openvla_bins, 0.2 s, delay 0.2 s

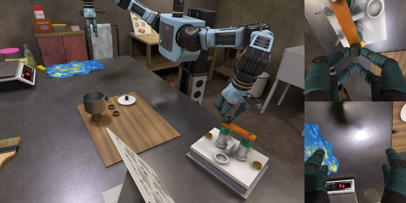R -361 -415 1104, -4 85 53, 34 51 -79, 112, tips 19 -66 131, 19 66 131, -19 66 131, -19 -66 131. L 265 46 660, -7 72 69, -93 20 -31, 15, tips 19 15 129, 19 -16 131, -19 -5 130, -19 4 131. Base. Camera 578, 4 -85 -53

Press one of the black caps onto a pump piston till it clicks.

128 128 128 128 128 128 255 128 128 128 128 128 128 128 128 128 128 128 128 128 131 130 128 128 128 0 128 128 128 128 128 128 128 128 128 128 128 128 128 128 128
